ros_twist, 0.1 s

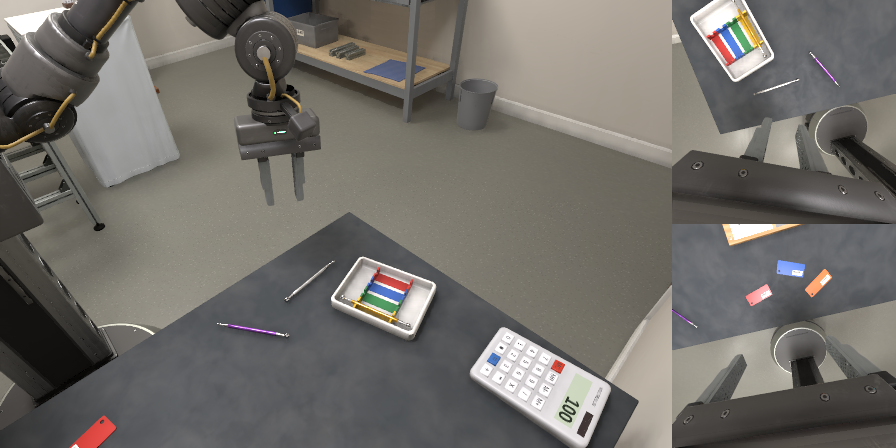R 454 47 211, 0 0 -100, 0 -100 0, 110. L 479 478 162, 8 -11 -99, -42 -90 7, 34. Camera 899 231 518, -58 48 -66, 67 74 -5

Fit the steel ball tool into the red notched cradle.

right_twist: {linear: {x: 0.000, y: 0.000, z: 0.000}, angular: {x: 0.00, y: 0.00, z: 0.00}}
right_gripper: {position: 0.110}
left_twist: {linear: {x: 0.034, y: 0.006, z: -0.052}, angular: {x: -0.23, y: -0.09, z: -0.67}}
left_gripper: {position: 0.033}
